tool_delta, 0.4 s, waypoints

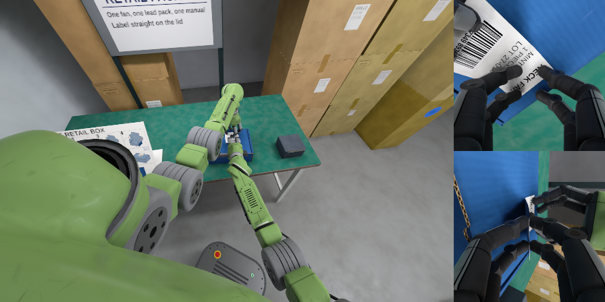R 31 664 528, -6 44 90, -4 -90 44, 0, tips 19 -7 147, 18 7 147, -18 6 147, -18 -8 146. L 24 689 620, 0 100 1, -76 -1 65, 18, tips 19 18 146, 18 -17 146, -18 -18 146, -18 17 146. Base. Camera 788, 0 81 58, 100 0 0

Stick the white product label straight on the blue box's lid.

R500500501500500500500t500503499i500495498m500497498r500505498 L502499514501501500482t500486495i500519492m500521492r500480492 B500500500
